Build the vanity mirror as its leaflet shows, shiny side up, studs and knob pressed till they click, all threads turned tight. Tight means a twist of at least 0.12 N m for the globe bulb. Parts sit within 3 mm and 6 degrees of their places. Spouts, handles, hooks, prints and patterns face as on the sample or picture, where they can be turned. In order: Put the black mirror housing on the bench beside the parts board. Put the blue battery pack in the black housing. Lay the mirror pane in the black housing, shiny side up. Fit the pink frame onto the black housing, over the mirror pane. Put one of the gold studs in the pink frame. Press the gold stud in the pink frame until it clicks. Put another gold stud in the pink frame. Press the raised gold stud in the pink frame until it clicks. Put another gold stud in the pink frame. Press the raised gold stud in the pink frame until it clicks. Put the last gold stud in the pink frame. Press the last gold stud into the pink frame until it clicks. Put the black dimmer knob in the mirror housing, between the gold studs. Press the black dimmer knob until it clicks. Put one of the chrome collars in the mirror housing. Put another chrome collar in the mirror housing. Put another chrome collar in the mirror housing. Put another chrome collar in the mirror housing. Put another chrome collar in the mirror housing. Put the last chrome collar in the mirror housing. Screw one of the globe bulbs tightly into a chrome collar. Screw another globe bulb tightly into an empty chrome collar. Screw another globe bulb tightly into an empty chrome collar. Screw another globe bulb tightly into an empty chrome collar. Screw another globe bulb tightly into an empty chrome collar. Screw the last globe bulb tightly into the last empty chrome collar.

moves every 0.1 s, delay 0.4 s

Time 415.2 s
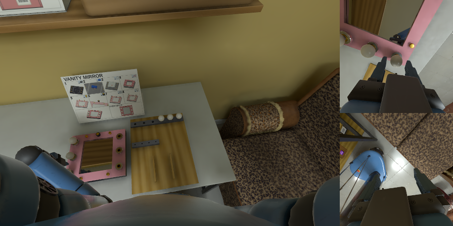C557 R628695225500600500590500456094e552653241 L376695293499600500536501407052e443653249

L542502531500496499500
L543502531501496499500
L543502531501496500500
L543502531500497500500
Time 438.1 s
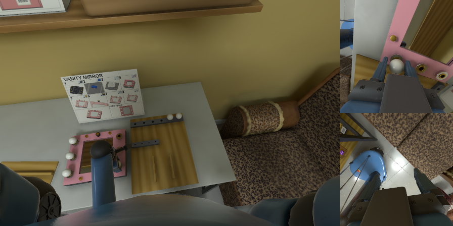C557 R628695225500600500590500456094e552653241 L434706300500600500448500585047e453650223

L500500500500459500500
L500500500500469500500
L500500500500483500500
L500499500500495500494
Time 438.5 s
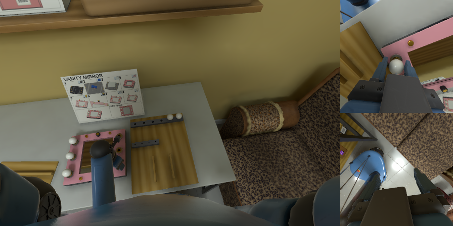C557 R628695225500600500590500456094e552653241 L434705300500600500403500525047e453650223

hold
L500499500500500500494
hold
L500499500500500500494
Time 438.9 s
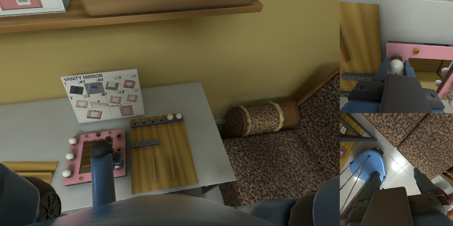C557 R628695225500600500590500456094e552653241 L434706300500600500400500496037e453650223

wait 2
L500500500500512500500
L500500500500526500500
L500500500500538500500
L500500500500544500500
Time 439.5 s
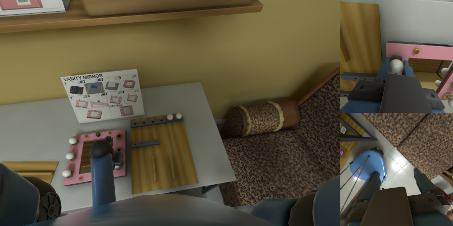C557 R628695225500600500590500456094e552653241 L434706300500600500400500496036e453650223

L500500500500535500500
L500500499500523500500
L500500499500518500500
L501500499500517500500
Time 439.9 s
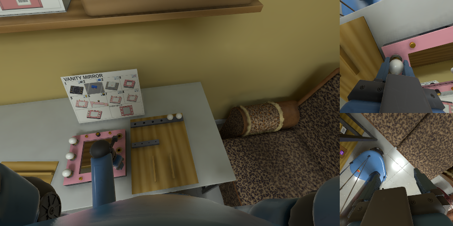C557 R628695225500600500590500456094e552653241 L434706300500600500412500547036e453650223

L501500499500517500500
L501500499500519500500
L501500499500531500500
L501500499500544500500
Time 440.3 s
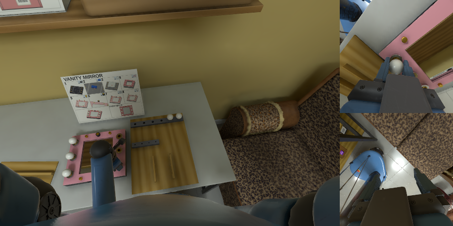C557 R628695225500600500590500456094e552653241 L434706300500600500431500572036e453650222

L501500499500550500500
L501500499500550500500
L501500499500550500500
L501500499500551499500
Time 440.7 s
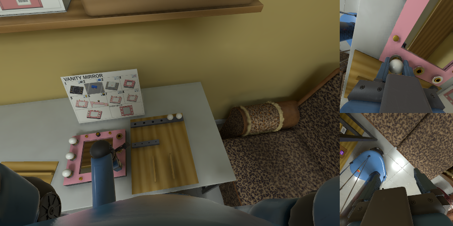C557 R628695225500600500590500456094e552653241 L434706300499600500472500596036e453650222

L501500499500551499500
L501500498500551500500
L501500498500551500500
L501500498500551499500
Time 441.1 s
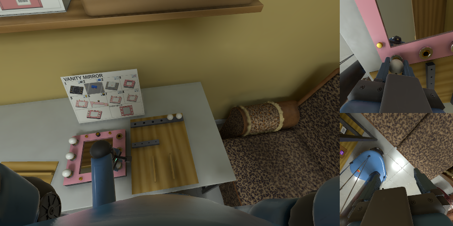C557 R628695225500600500590500456094e552653241 L434706300499600500538500593036e453650222

L501500498500551500500
L501500498500551500500
L500500498499551499500
L500500498499551500500
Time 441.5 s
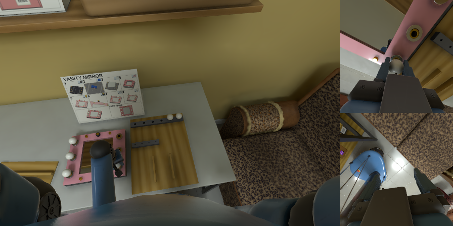C557 R628695225500600500590500456094e552653241 L434706300500600501592500539036e453650222

L500500498499551500500
L500500498499551500500
L500500498500551500500
L499500498500551500500
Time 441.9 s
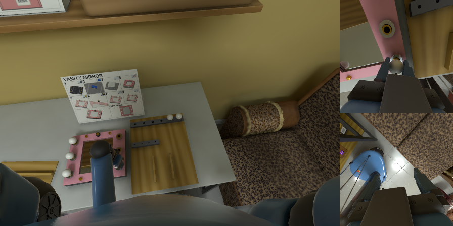C557 R628695225500600500590500456094e552653241 L434706301500600501593500463036e453650222

L499500498499550500500
L499500498499548500500
L499500498500537500500
L499500499500524500500
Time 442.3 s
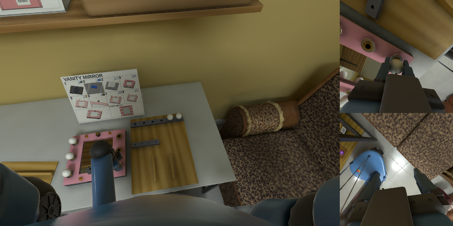C557 R628695225500600500590500456094e552653241 L434706300500600500540500408036e453650222

L499500499499518500500
L499500499500516500500
L499500499500516500500
L499500499499519500500
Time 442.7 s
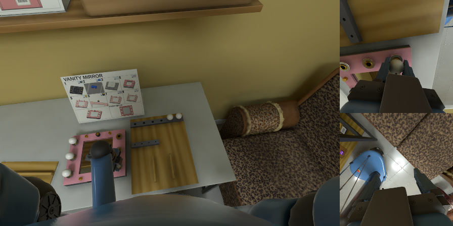C557 R628695225500600500590500456094e552653241 L434706300500600500479500402036e453650222

L499500499500531500500
L499500499500542500511
L499500499500540500500
L499500499500530500500
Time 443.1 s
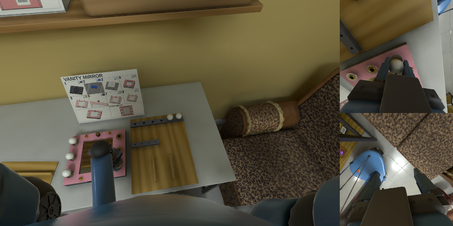C557 R628695225500600500590500456094e552653241 L434706300501600500450500413036e453650223

L499500499500517500500
hold
L500500500
hold
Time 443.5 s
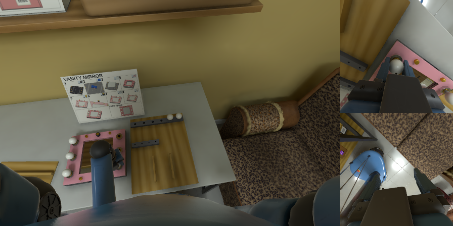C557 R628695225500600500590500456094e552653241 L434706300500600500412500453036e453650223

hold
hold
L500499500500488501500
L500499500500474501500
L500500500500462500500
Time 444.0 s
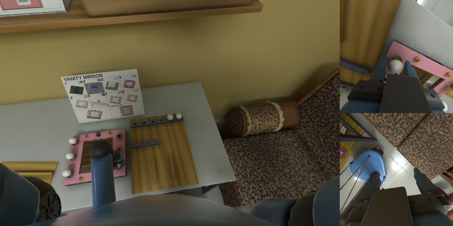C557 R628695225500600500590500456094e552653241 L434706300500600500410500457047e453650223

L500500500500453500500
L500500500500449500500
L500500500500448500500
L500500500500448500500
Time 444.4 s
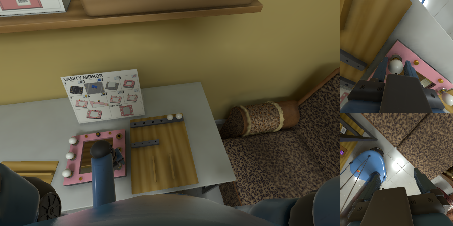C557 R628695225500600500590500456094e552653241 L434706300500600500424500435047e453650223

L500500500500448500500
L500500500500448500500
L500500500500448500500
L500500500500448500500
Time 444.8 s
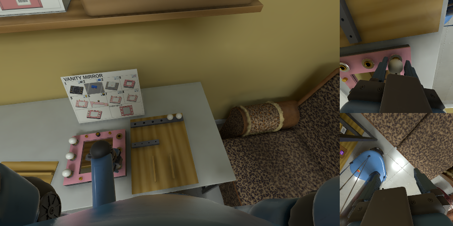C557 R628695225500600500590500456094e552653241 L434706300500600500491500400047e453650223

L500499500500448500500
L500499500500448500500
L500500500500449500500
L500500500500448500500
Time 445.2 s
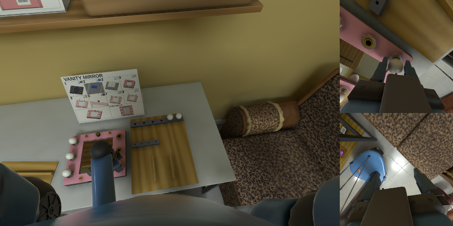C557 R628695225500600500590500456094e552653241 L434706300500600500572500431047e453650223

L500500500500448500500
L500500500500448500500
L500500500500448500500
L500500500500448500500
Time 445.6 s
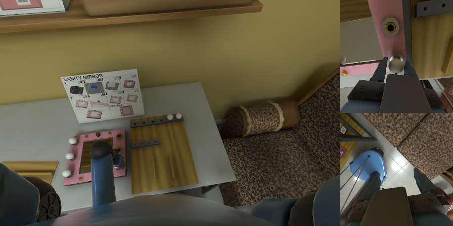C557 R628695225500600500590500456094e552653241 L434706300500600500600500503047e453650222

L500500500500448500500
L500500500500448500500
L500499500500450500494
L500499500500459500500
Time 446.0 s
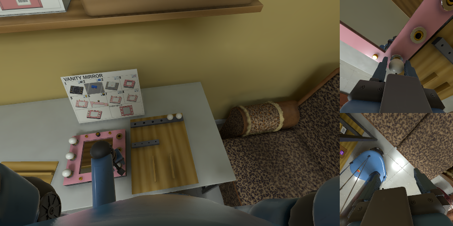C557 R628695225500600500590500456094e552653241 L434706300500600500568500574047e453650222

L500500500500469500500
L500500500500482500500
hold
L500500500500500500494
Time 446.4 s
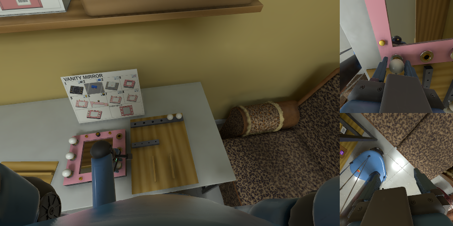C557 R628695225500600500590500456094e552653241 L434706300500600500502500600047e453650223

hold
L500500499500500500494
hold
L500500499500500500494
